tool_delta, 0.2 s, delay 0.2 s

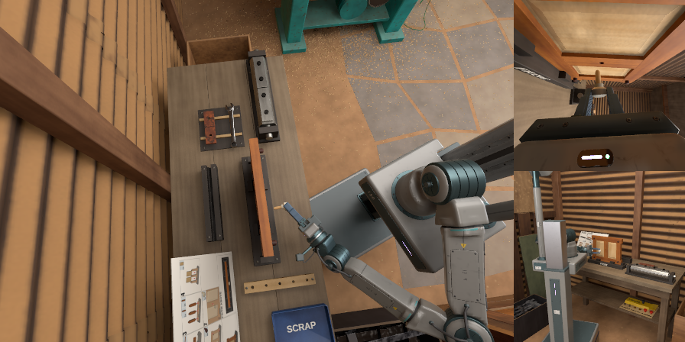R 103 907 146, -67 4 74, -12 -99 -5, 27. Base. Camera 1072, 0 96 29, 100 0 0

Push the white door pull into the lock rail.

R490503529495497513473 B500500500
